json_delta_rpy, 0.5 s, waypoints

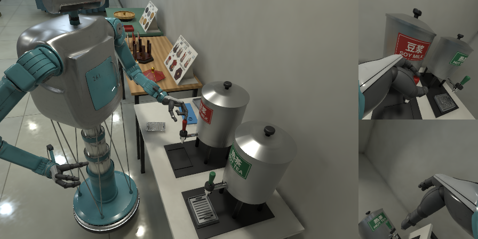R 220 -357 286, 90 41 13, 35 -88 32, 96, tips 15 -12 123, 21 106 124, 4 106 125. L 476 86 306, 53 -71 -47, -80 -60 0, 21, tips 15 -21 124, 15 -72 125, 6 -43 73. Base. Camera 705 -801 1036, -20 75 -63, 95 31 8

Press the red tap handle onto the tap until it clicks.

{"right": {"position": {"x": 0.1, "y": 0.0, "z": 0.0}}, "left": {"position": {"x": 1.7, "y": 4.3, "z": -4.1}, "thumb": {"thumb_x": 0.2, "thumb_y": -0.1, "thumb_z": 0.0}, "index": {"index_x": -0.1, "index_y": 0.2, "index_z": -0.1}, "middle": {"middle_x": 0.0, "middle_y": -0.1, "middle_z": 1.5}}}
